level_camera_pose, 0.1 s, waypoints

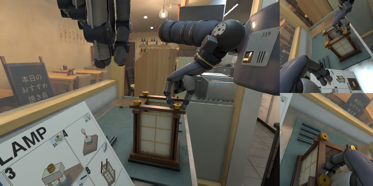R 121 142 430, 0 100 -1, -81 1 58, 17, tips 15 30 124, 24 63 126, 6 63 125, -10 43 55, -22 42 51. L -32 -3 153, 0 100 0, -5 0 -100, 20, tips 15 -29 124, 24 -65 125, 6 -64 125, -10 -40 66, -21 -39 60. Base. Camera 380, 1 24 97, 100 -2 0
R530535357500600499419501558017t500500500i500500500m500500500r500500500l500500500 L492499288500600500495500400020t500500500i500500500m500500500r500500500l500500500 B500500500

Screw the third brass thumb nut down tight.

R531535357500600500436500577003t503516495i499493498m500493497 Lr500500499l501500499 B501500500
